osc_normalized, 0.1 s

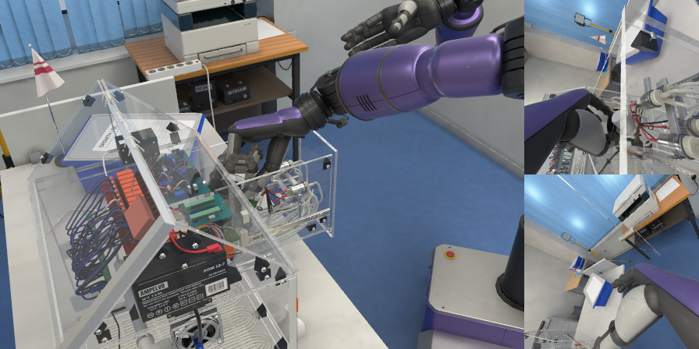R 660 -35 445, 45 88 -14, 78 -46 -41, 168, tips 26 -19 216, 37 182 218, 7 183 219, -22 184 213, -49 181 180. L 830 659 290, 17 60 -78, -99 10 -13, 13, tips 30 -79 214, 38 -165 222, 10 -71 112, -17 -66 103, -37 -66 95. Camera 415 1560 1050, 30 -76 -58, -94 -34 -4

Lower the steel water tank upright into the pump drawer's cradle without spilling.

[0.000, 0.000, 0.000, 0.000, 0.000, 0.000, -1.00, 0.000, 0.000, 0.000, 0.000, 0.000, 0.000, 0.000, 0.000, 0.000, 0.000, 0.000, 0.000, 0.000, 0.000, 0.000, 0.002, 0.001, -0.024, 0.000, 0.000, 0.000, 1.00, 0.000, 0.000, 0.000, 0.000, 0.000, 0.000, 0.000, 0.000, 0.000, 0.000, 0.000, 0.000, 0.000, 0.000, 0.000]
